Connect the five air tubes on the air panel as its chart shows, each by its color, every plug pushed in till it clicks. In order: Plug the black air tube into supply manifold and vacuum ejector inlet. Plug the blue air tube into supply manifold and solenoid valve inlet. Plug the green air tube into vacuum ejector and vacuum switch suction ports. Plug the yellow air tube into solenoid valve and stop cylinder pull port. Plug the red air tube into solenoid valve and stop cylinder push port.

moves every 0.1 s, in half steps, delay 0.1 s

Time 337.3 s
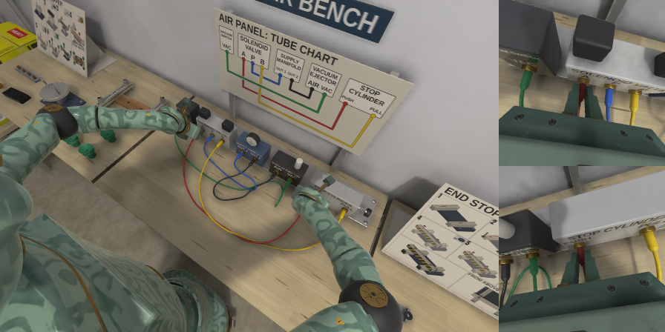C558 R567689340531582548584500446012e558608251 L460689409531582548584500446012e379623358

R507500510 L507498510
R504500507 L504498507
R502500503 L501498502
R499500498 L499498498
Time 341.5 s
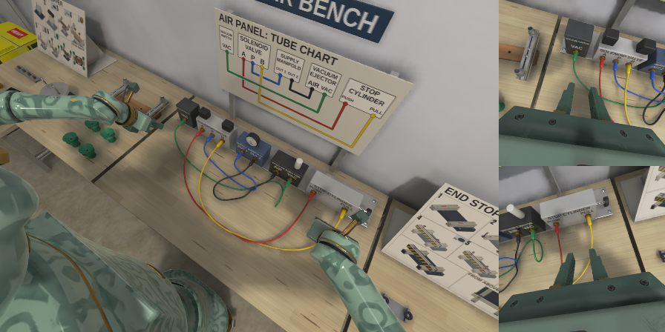C558 R567659301532581549584500446028e565595205 L429659391531581549584500446028e341606348

done
